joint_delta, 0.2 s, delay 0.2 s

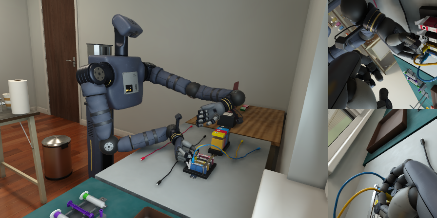R joints 16 2 -42 94 -66 -89 163, 582 -133 61, 98 -8 -18, -9 -99 -9, 0, tips 19 40 106, 19 55 109, 7 44 65, -10 42 58, -22 41 53. L joints 75 5 -62 42 125 -95 171, 581 -95 186, 3 -97 -22, 90 -7 42, 5, tips 18 -32 106, 18 -62 108, 6 -44 74, -10 -41 66, -21 -39 60. Torso joints 606. Base. Camera 858 -922 469, -48 84 -25, 86 51 6

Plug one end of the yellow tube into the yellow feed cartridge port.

R499501501504502501498509t498490500i499510498m500500506r500500505l500499504 L500499500497500499499501t500500500i500500500m500500500l500501500 B500500500
